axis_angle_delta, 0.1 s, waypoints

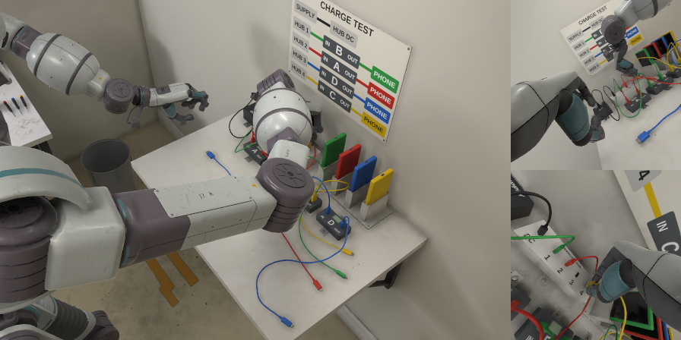R 844 52 883, -4 -36 -93, 99 12 -8, 2, tips 27 41 154, 24 72 155, 9 56 79. L 612 325 931, 55 -15 -82, -79 22 -57, 13, tips 25 -34 133, 26 -82 135, 8 -54 92. Base. Camera 73 -696 1882, 41 55 -73, 80 -60 0

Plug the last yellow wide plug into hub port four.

right position: 0.1 0.0 -0.3; rotation: 0.00 0.00 -1.00 3.0; gripper: 0.0; thumb: 0.2 2.0 -0.7; index: 0.3 -1.8 -0.7; middle: 0.0 0.0 0.0
left position: 0.0 0.0 0.0; thumb: 0.0 0.0 0.0; index: 0.0 0.0 0.0; middle: 0.0 0.0 0.0
base: 0.0 0.0 0.0
